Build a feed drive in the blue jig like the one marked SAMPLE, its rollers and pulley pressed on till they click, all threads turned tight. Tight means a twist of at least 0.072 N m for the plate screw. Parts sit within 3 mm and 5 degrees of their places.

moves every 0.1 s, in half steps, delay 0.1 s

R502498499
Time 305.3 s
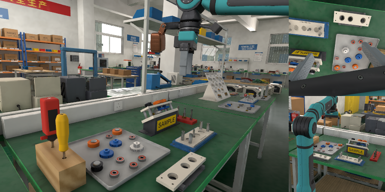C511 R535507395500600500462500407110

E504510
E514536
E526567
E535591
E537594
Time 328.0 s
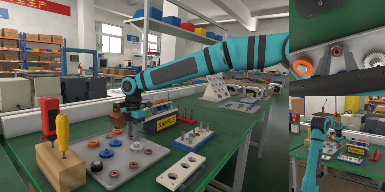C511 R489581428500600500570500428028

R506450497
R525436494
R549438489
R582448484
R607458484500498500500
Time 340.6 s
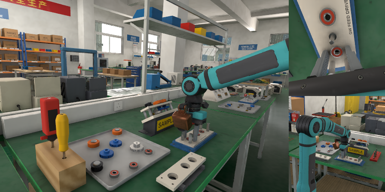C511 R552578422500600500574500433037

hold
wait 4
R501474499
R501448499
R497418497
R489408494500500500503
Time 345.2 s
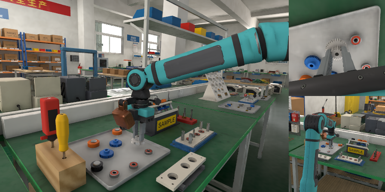C511 R499569407499600500574501433021

R607458541
R614462542
R615464541500500497500
R615464541
R617472543
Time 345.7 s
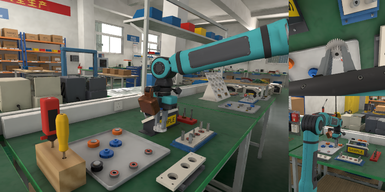C511 R523560416499600500574500433021

R618484544
R618496544
R617508543
R600512536
R575512526
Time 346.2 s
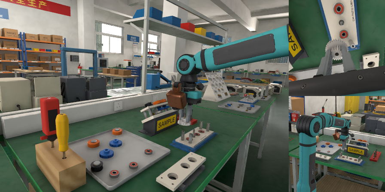C511 R550559426500600499574500433021

R544508516
hold
R507500502
hold
hold
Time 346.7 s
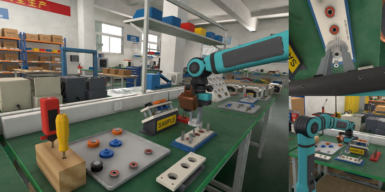C511 R558560429500600500574500433021

R503514497
R503528497
R503532497
R501524499
R501518499
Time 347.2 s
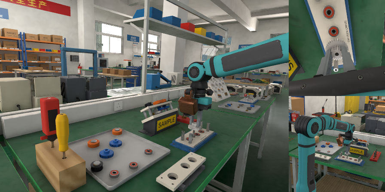C511 R558566429500600500574500433021

R500518497
R501526499
R501532499
R501528499
R501522499
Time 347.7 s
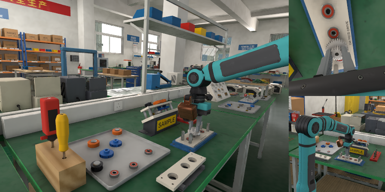C511 R558572429500600500574500433021

R501512499
hold
hold
hold
R501498499500500500510
hold
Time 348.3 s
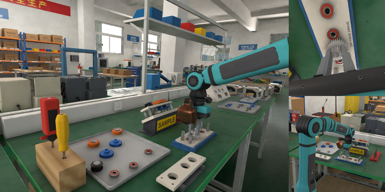C511 R558574429500600500574500433031

hold
hold
R501486499
R501464499
R504442504501500501492
R505430517
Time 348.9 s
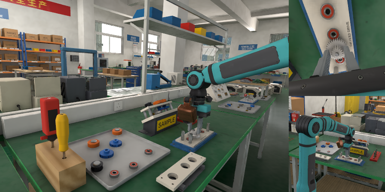C511 R558569429500600500574500433023

R511434544
R517448576
R525464602
R527474613
R528478618
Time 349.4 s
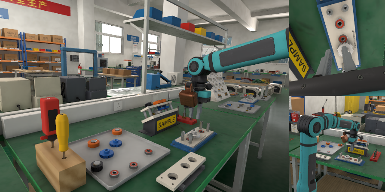C511 R562558444499600500574500433023

R528480618
R528484620
R528488620
R528494618
R527500613
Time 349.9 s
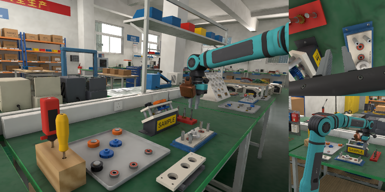C511 R568555473499600499574500433023

R523504597
R519506572
R511504542
hold
hold
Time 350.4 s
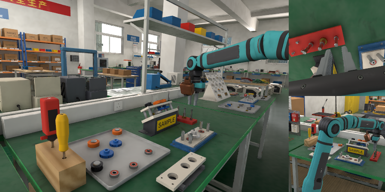C511 R572556491500600500574500433023

hold
R502516496
R503536497
R503550497
R501550499
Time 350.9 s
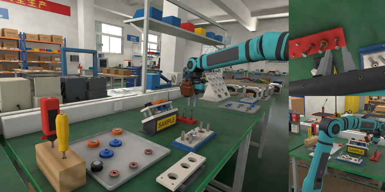C511 R572560491500600500574500433023

R500536497
R500522497
hold
hold
hold
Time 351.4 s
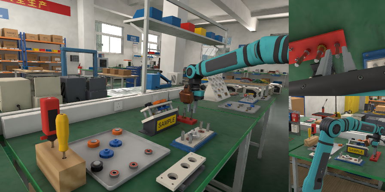C511 R572567491500600500574500433023

R501496499500500500476
hold
hold
hold
R500490497
R500476497
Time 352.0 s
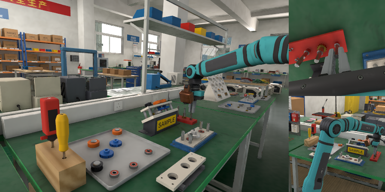C511 R572567491500600500574500433009

R500458494
R501442489
R502438466
R502442436
R502448407
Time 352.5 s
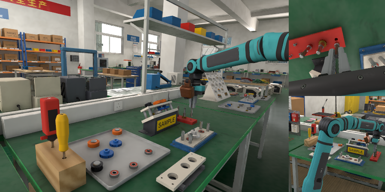C511 R572556486500600500574500433009

R501456391
R500460384
R500466381
R500480381
R503502384
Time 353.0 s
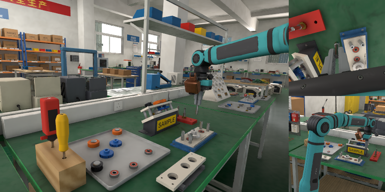C511 R572548460500600501574500433009

R502516401
R502520428
R499514457
hold
R500500492
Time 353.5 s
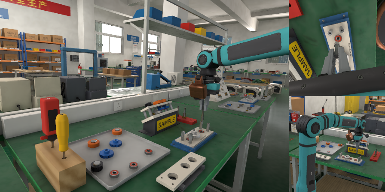C511 R572552445500600500574500433009

hold
hold
R501496499
R501506499
R503526497
R502546496
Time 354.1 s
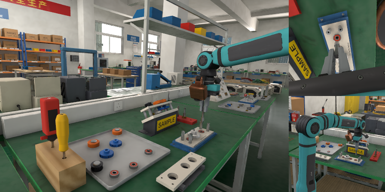C511 R572555445500600500574500433009

R502556496
R502550496
R501534499
R501518499
R501510499
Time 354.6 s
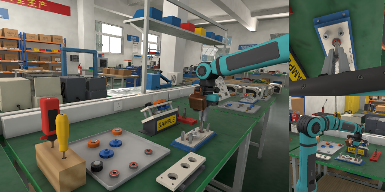C511 R572565445500600500574500433009

R500508497
hold
hold
hold
R503498497500500500510
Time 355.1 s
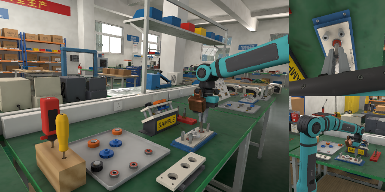C511 R572566445500600500574500433009

hold
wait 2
R500494497
R500474497
R500450500500500500505
R498432510500496500500
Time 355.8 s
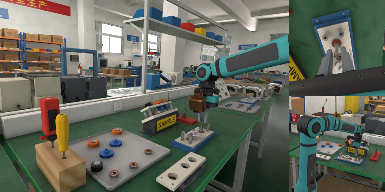C511 R572562445500600500574500433019

R495432524500490500500
R487450549500478500500
R480470572500468500500
R474486590500462500500
R473492597500458500500
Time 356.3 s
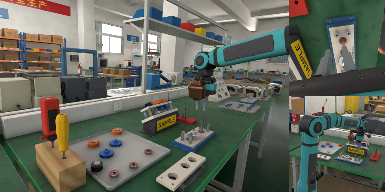C511 R569552457500600499585500448024

R474494598502458499500
R475494599502456499500
R473494599503456501500
R472498599501456502500
R471504599500458500500
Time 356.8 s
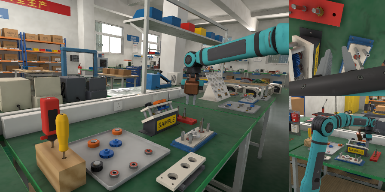C511 R563551478500600500597500477024

R473510599502458500500
R474516596502458500500
R475516590502460500500
R481514572502470500500
R486510549502480500500
